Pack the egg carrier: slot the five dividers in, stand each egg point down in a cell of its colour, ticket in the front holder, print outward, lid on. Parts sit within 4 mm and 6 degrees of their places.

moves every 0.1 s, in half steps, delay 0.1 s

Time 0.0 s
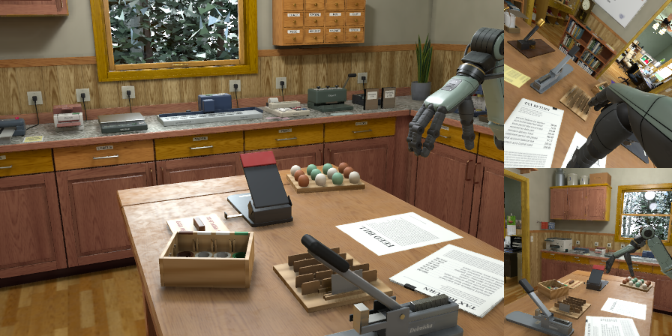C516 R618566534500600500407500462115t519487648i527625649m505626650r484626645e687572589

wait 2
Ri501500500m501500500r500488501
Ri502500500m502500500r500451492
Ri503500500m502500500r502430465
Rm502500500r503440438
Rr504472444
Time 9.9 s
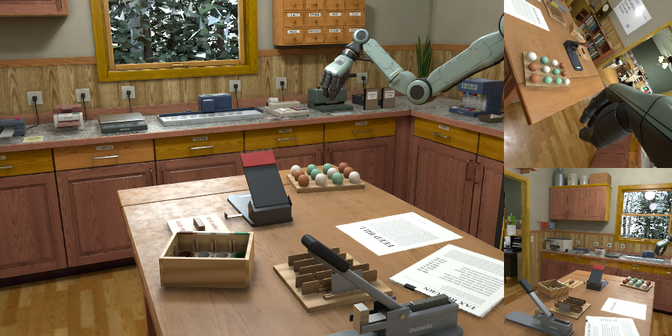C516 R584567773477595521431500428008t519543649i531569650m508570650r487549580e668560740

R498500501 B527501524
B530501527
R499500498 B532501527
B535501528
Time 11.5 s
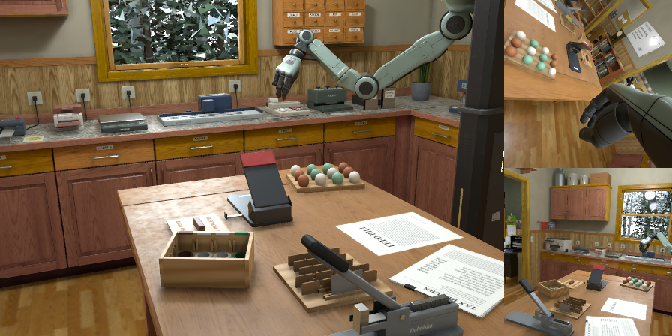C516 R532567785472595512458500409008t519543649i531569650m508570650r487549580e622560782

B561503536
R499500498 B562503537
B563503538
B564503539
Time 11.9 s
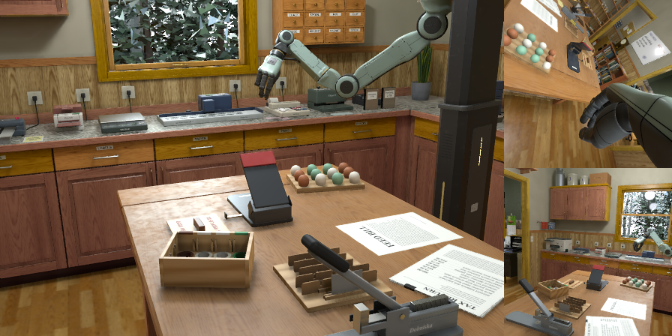C516 R512567787471595509469500405008t519543649i531569650m508570650r487549580e602560794

B565503539
B566503540
B567503541
B567503542
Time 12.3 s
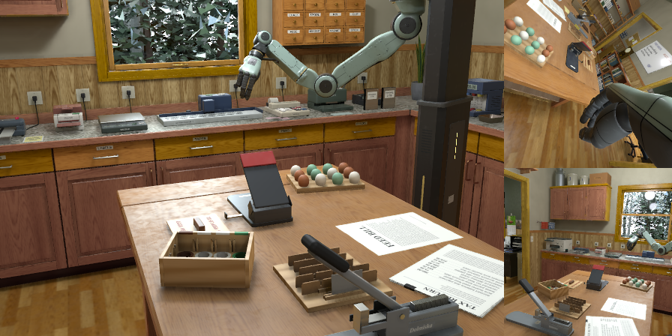C516 R491567785470595505482500402008t519543649i531569650m508570650r487549580e579560804

B568503542
B568503541
B568503541
B568503541
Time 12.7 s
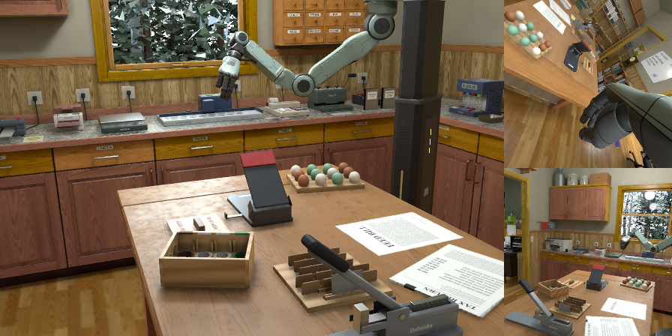C516 R467567780469595501497500400008t519543649i531569650m508570650r487549580e548560812

B568503541
B568503541
B568503541
B567503540
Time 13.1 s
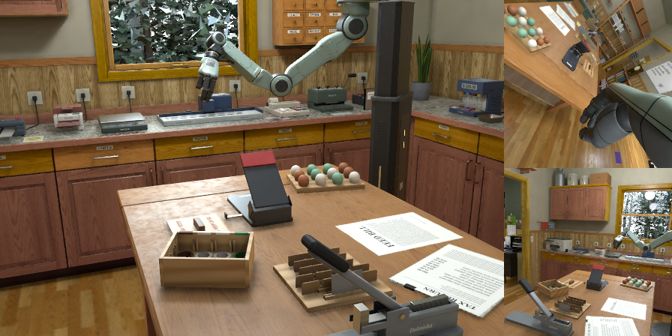C516 R449567774469595497509500400008t519543649i531569650m508570650r487549580e528560815

B566503540
B566503539
B565502538
B564502537
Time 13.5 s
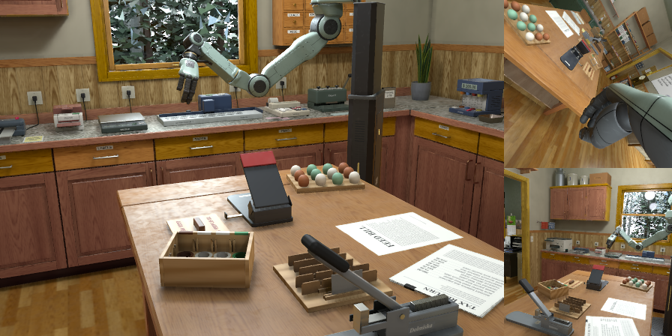C516 R429567764470595493522500402008t519543649i531569650m508570650r487549580e503560815

B563502538
B562502538
B561502537
B560502536
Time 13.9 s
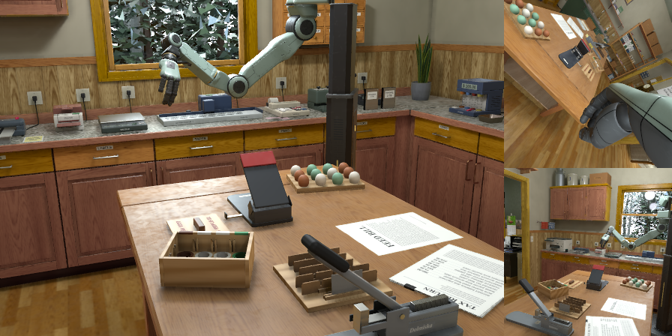C516 R412567753471595489533500406008t519543649i531569650m508570650r487549580e479560813

B558502535
B556502534
B554502533
B553502532
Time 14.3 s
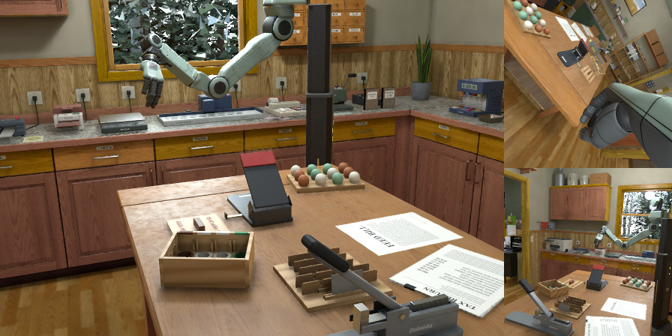C516 R397567740473595486544500410008t519543649i531569650m508570650r487549580e457560807

B551501531
B549501529
B547501529
B545501528
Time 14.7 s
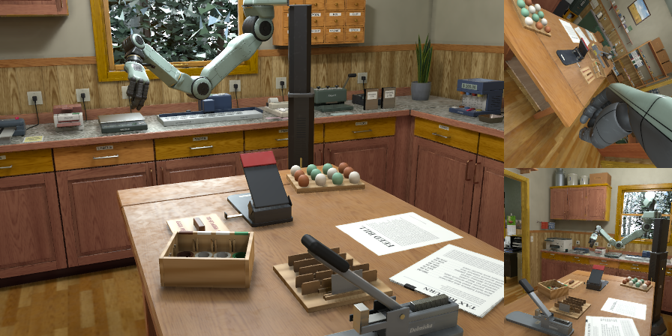C516 R386567728474595484553500415008t519543649i531569650m508570650r487549580e438560801

B542501526
B540501525
B537501523
B535501521
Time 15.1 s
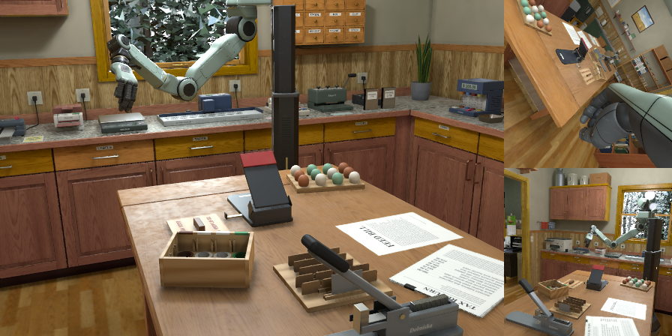C516 R377567716476595481560500420008t519543649i531569650m508570650r487549580e420560792

R501500502 B533501520
B530501518
R498500501 B527500516
B525500513
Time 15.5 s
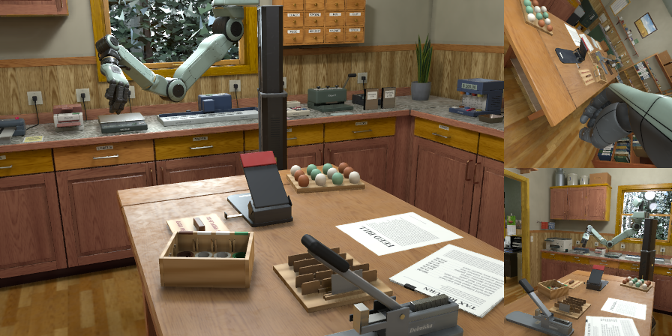C516 R372567708477595480565500424008t519543649i531569650m508570650r487549580e413560788

R501498502 B522500513
B519500513
B517500511
B514500510
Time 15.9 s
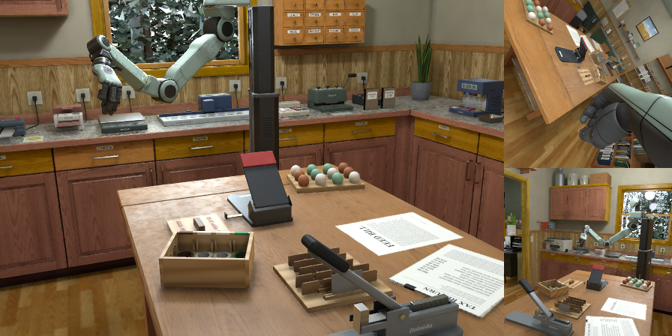C516 R367567703478595479568500427008t519543649i531569650m508570650r487549580e405560784

B511500508
B507500506
B505500505
hold
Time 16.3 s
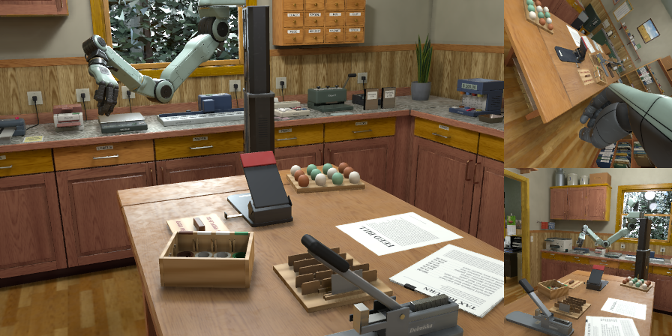C516 R365567699478595478569500428008t519543649i531569650m508570650r487549580e401560782

B502500502
B503500503
B506500505
B509500506
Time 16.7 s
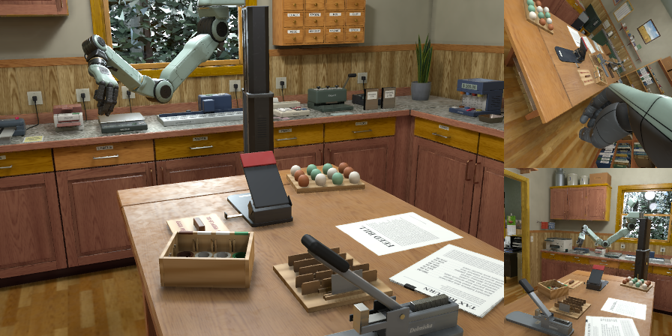C516 R365567698478595478570500429008t519543649i531569650m508570650r487549580e400560781

B512500507
B515500508
B518500510
B521500512
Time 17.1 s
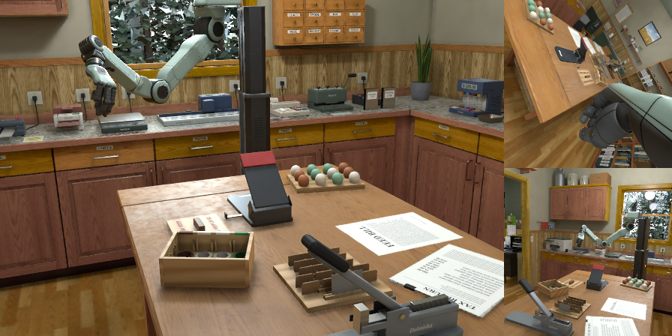C516 R363567694479595478572500430008t519543649i531569650m508570650r487549580e396560777

B523500514
B525500515
B528501516
B531501518
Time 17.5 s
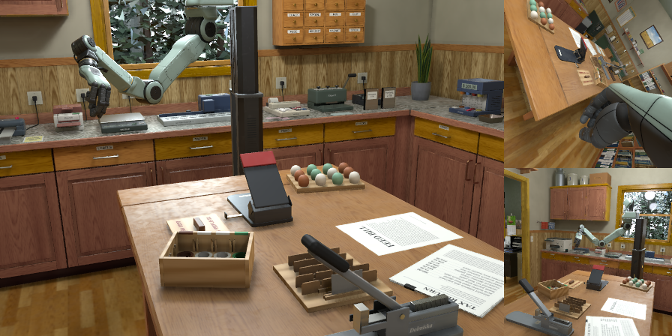C516 R360567689480595477574500433008t519543649i531569650m508570650r487549580e390560773

B533501519
B536501520
R500500500 B538501522
B541501524
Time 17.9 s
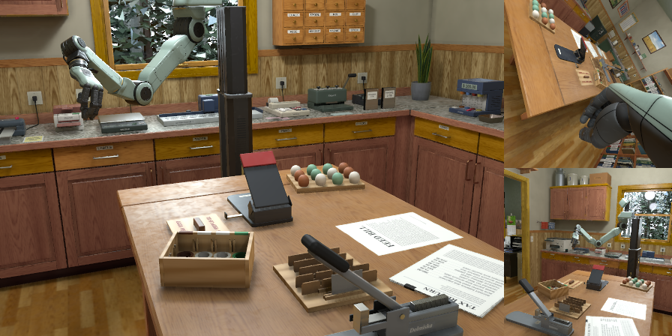C516 R356567679481595476578500438008t519543649i531569650m508570650r487549580e380560765

B543501526
B545501527
B546501528
B549501530
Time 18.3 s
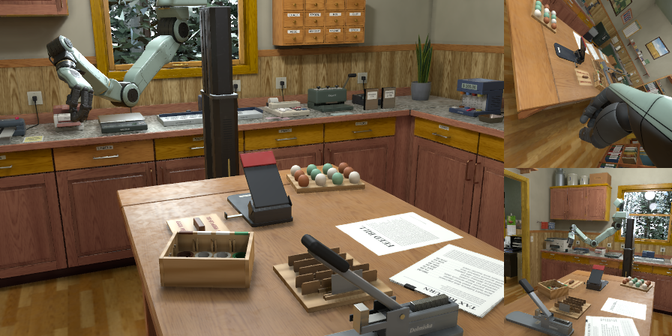C516 R351567666483595474583500444008t519543649i531569650m508570650r487549580e368560754

B551502531
B553502533
B554502532
B556502533
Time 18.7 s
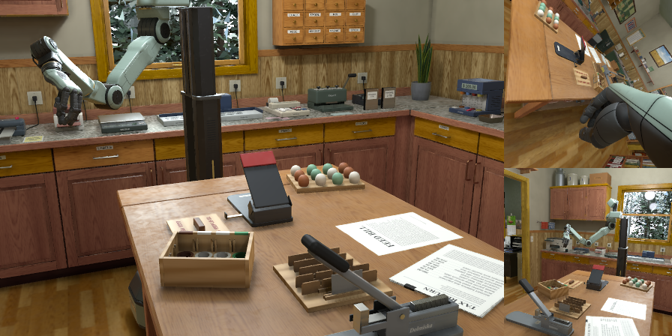C516 R347567650486595473588500453008t519543649i531569650m508570650r487549580e356560739

B557502534
R502500499 B559502535
B560502536
B562502538
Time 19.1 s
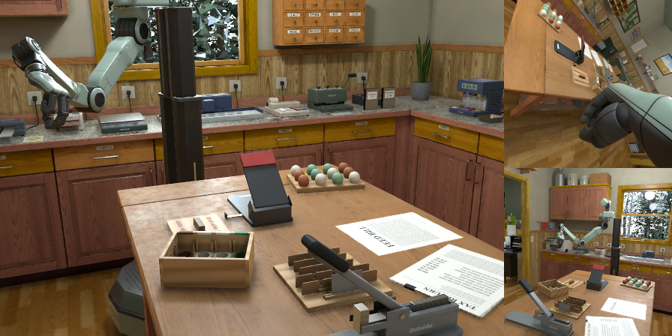C516 R343567632489595471593500462008t519543649i531569650m508570650r487549580e343560722

B563503538
B564503539
B565503538
B566503538
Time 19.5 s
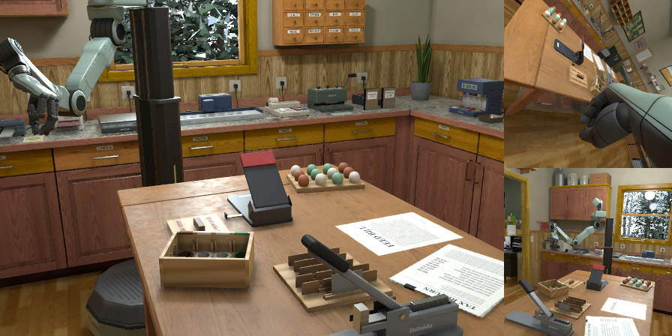C516 R343567612492595470597500474008t519543649i531569650m508570650r487549580e331560701

B566503539
B567503539
B568503539
B568503539
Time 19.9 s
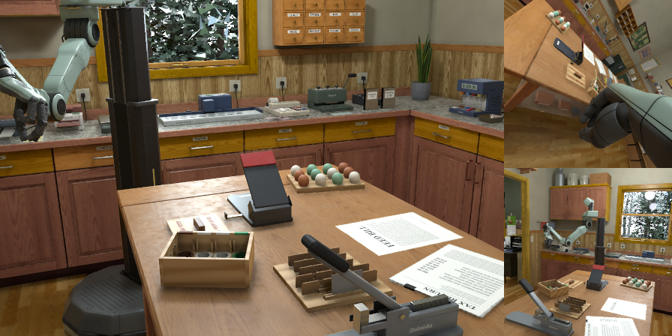C516 R344567590496595469599500486008t519543649i531569650m508570650r487549580e322560677

B568503539
B568503539
B568503539
B568502539
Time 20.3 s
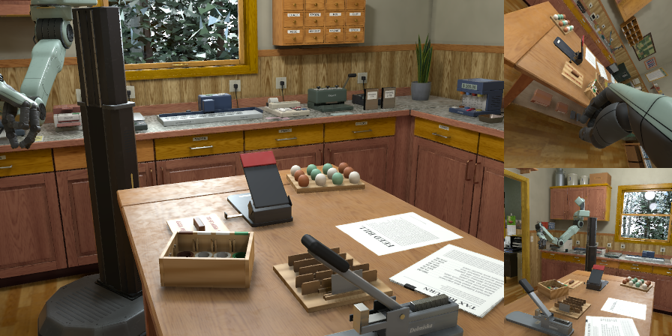C516 R348567569500595469600500499008t519543649i531569650m508570650r487549580e315560652

B568502539
B568502540
B567502540
B566502539
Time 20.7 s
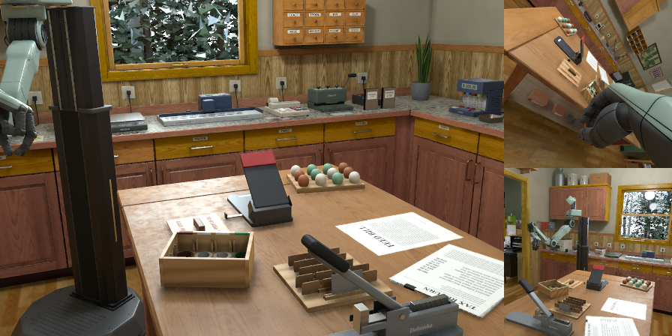C516 R355567548504595470599500512008t519543649i531569650m508570650r487549580e311560626

B566503540
B566503540
B565502538
B563502536
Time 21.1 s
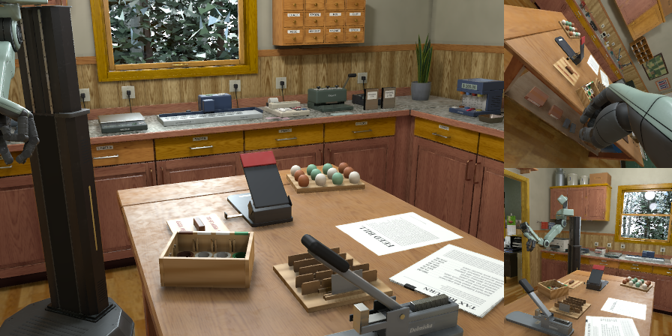C516 R365567529508595470597500524008t519543649i531569650m508570650r487549580e311560601

B562502537
B561502537
B560502536
B558502535
